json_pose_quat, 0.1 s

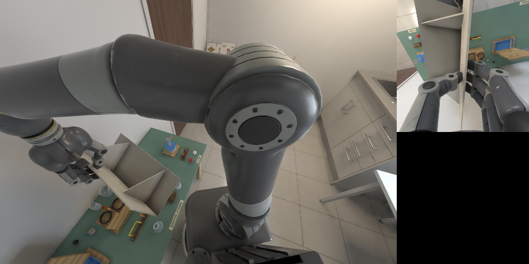R 240 461 586, 2 5 -100, -72 69 3, 0, tips 0 -10 174, 30 10 177, 0 10 177, -30 10 178. Base. Camera 15 147 997, 61 -9 -79, -14 -99 0
{"arm": {"position": [0.240, 0.461, 0.586], "rotation": [0.017, -0.394, 0.919, 0.021], "gripper": 0.000, "thumb": [0.000, -0.010, 0.174], "index": [0.030, 0.010, 0.177], "middle": [0.000, 0.010, 0.177], "ring": [-0.030, 0.010, 0.178]}, "base": [0.000, 0.000, 0.000]}

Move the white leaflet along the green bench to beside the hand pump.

{"arm": {"position": [0.307, 0.453, 0.591], "rotation": [0.032, -0.309, 0.950, 0.032], "thumb": [0.000, 0.017, 0.158], "index": [0.030, -0.008, 0.169], "middle": [0.000, -0.008, 0.169], "ring": [-0.030, -0.008, 0.169]}}
